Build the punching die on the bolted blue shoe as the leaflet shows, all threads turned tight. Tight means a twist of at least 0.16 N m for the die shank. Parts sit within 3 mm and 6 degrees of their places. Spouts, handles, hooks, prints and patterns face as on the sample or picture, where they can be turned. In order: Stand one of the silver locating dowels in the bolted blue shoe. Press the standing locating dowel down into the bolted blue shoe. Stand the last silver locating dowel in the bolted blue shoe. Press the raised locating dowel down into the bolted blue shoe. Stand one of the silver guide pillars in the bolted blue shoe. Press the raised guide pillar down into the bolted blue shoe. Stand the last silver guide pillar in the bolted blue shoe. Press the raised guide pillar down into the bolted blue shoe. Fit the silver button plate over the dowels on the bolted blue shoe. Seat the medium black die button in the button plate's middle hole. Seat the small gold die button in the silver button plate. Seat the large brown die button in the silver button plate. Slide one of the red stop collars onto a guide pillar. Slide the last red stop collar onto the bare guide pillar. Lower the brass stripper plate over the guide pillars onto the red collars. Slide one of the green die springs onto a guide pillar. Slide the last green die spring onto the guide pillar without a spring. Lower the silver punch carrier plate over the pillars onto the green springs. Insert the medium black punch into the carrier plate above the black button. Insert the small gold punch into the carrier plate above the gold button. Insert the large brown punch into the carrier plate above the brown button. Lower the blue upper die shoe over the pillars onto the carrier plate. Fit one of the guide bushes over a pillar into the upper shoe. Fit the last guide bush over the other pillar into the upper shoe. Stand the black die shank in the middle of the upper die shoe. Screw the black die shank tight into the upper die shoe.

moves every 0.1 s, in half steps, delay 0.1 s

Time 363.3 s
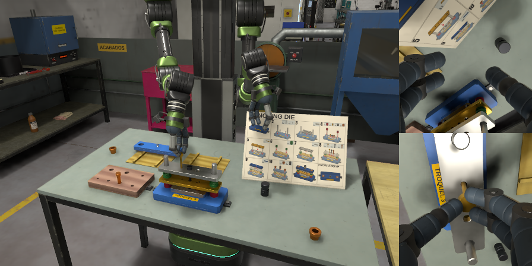C524 R481614481504599511533488594004t500489644i512508646m488511646e465572574 L555602509500600500539500408041t500529645i512472646m488471647e553601591

R498548505
R496554508
R496556508
R497554510
R497548510
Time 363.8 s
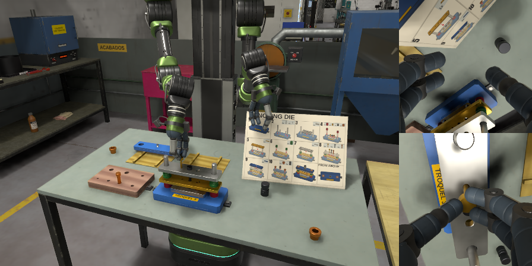C524 R481619480505599511533488594004t500489644i512508646m488511646e465572574 L555602509500600500539500408041t500529645i512472646m488471647e553601591

hold
hold
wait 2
R495532510
R496536512
R497538514
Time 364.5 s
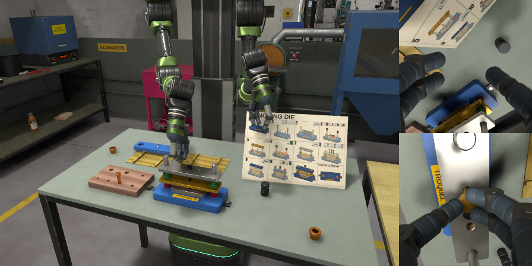C524 R481620480505599511533488594004t500489644i512508646m488511646e465573574 L555602509500600500539500408041t500529645i512472646m488471647e553601591

R497540516
Rt500511496i500491496m500489496
Rt500506499i500494498m500492498
R496530512t500503500i500496499m500495499
hold
